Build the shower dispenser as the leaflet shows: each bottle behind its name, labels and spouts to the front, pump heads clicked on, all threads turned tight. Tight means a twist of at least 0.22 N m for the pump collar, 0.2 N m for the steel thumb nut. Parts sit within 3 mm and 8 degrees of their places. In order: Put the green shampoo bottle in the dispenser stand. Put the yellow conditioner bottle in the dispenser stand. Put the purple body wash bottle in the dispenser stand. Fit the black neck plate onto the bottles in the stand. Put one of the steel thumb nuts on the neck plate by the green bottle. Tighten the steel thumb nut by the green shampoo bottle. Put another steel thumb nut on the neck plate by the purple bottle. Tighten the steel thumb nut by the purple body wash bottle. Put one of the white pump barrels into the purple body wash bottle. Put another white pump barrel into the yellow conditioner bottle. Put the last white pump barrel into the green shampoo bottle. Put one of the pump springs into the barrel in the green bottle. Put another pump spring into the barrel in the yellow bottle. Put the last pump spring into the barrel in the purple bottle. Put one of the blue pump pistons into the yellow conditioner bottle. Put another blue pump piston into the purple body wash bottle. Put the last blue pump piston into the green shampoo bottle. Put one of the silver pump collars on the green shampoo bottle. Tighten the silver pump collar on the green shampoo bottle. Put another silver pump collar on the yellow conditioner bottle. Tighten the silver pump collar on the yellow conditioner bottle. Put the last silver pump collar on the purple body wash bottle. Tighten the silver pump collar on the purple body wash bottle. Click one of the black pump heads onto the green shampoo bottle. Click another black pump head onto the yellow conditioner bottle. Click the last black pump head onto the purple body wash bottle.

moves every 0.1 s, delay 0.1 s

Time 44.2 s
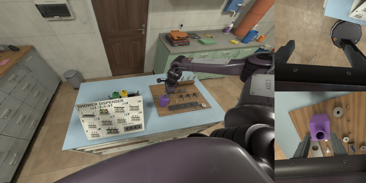C552 R557652358500600500500500600044e601549308 L364580259500600500595500530110e398500191 E483552

R501520500
R500516499500500500460
R501509499500500500460
R501502499501501500460
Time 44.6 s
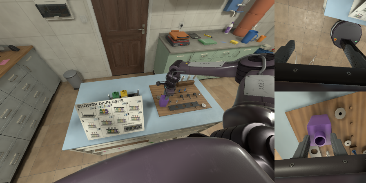C552 R558660358500600499499501600044e599552310 L364580259500600500595500530110e398500191 E483552

hold
hold
R500499499500500500466
hold
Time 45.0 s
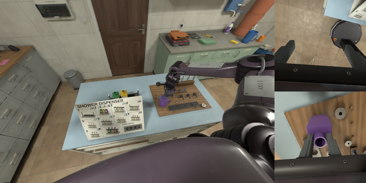C552 R558660358500600500500500600026e599552310 L364580259500600500595500530110e398500192 E483552

hold
hold
hold
hold
R501497499
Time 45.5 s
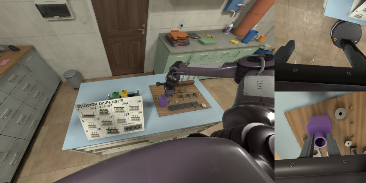C552 R558660358500600500500500600026e599552310 L364580259500600500595500530110e398500191 E483552

R501495499
R500491499
R500487499
R496481500500502500500
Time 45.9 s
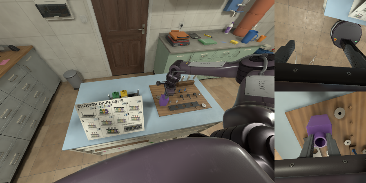C552 R558658358500600500500500600026e600551309 L364580259500600500595500530110e398500191 E483552

R489476501500506500500
R475472504500514500500
R462468507500521500500e478489516
R456467508499524500500e472489519
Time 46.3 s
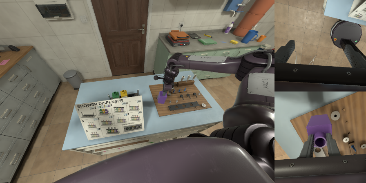C552 R547645360500600500520500598026e596547312 L364579259500600500595500530110e398500192 E483552

R454467509500525500500e468488519
R454468508500525500500e463481518
R455467508500525501500e461476515
R455468508500526501500e458475512
